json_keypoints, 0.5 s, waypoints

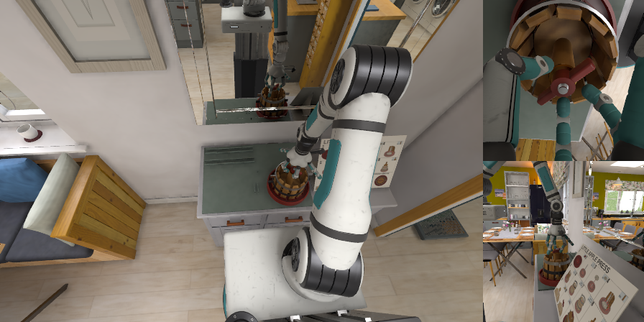R 490 -114 194, 0 0 -100, -65 76 0, 46, tips 0 -31 147, 112 -37 130, 18 25 147, -18 25 147, -113 -37 129. Base. Camera 13 180 1017, 55 -5 -83, -9 -100 0
{"arm": {"points": [490.0, -114.1, 314.1, 511.6, -139.3, 194.1, 468.5, -89.2, 194.0], "thumb": [0.0, -31.4, 146.8], "index": [112.2, -36.6, 129.8], "middle": [18.4, 25.4, 147.0], "ring": [-18.0, 24.6, 147.1], "little": [-112.8, -36.8, 129.1]}, "base": [0.0, 0.0, 0.000]}

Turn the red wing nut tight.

{"arm": {"points": [490.7, -113.6, 313.8, 499.8, -124.9, 193.8, 481.2, -102.9, 193.8], "thumb": [0.0, -19.5, 146.2], "index": [112.3, -36.4, 129.9], "middle": [9.3, 12.9, 146.4], "ring": [-10.1, 13.5, 146.4], "little": [-111.5, -36.2, 129.9]}, "base": [0.2, 0.1, 0.001]}
